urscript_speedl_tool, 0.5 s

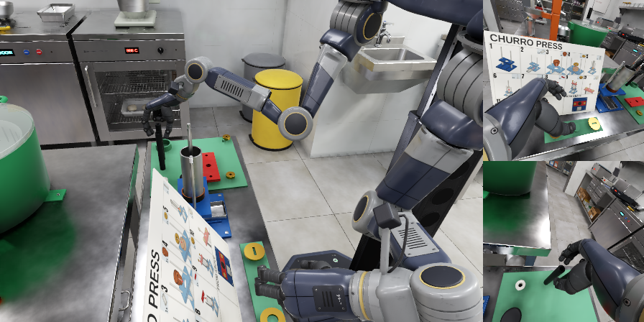R -237 498 821, -10 98 -18, -96 -4 28, 37, tips 15 21 125, 24 72 125, 6 72 125, -10 40 66, -22 39 60. L 90 452 315, -20 67 72, 96 0 27, 59, tips 15 -9 124, 23 -84 125, 6 -84 125, -10 -41 66, -21 -39 60. Base. Camera 643, 2 59 81, 100 -4 0

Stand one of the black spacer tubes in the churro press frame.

speedl(in_tool([-0.001, 0.001, 0.001, 0.00, 0.00, 0.00]), a=5) # right
rq_move(187) # right
set_thumb([-0.001, 0.011, 0.000]) # right
set_index([0.000, -0.011, 0.000]) # right
set_middle([0.000, -0.010, 0.000]) # right
set_ring([0.000, 0.000, 0.000]) # right
set_little([0.000, 0.000, 0.000]) # right
speedl(in_tool([0.000, 0.000, 0.000, 0.00, 0.00, 0.00]), a=5) # left
rq_move(98) # left
set_thumb([0.000, 0.000, 0.000]) # left
set_index([0.000, 0.000, 0.000]) # left
set_middle([0.000, 0.000, 0.000]) # left
set_ring([0.000, 0.000, 0.000]) # left
set_little([0.000, 0.000, 0.000]) # left
set_base([0.000, 0.000, 0.000])
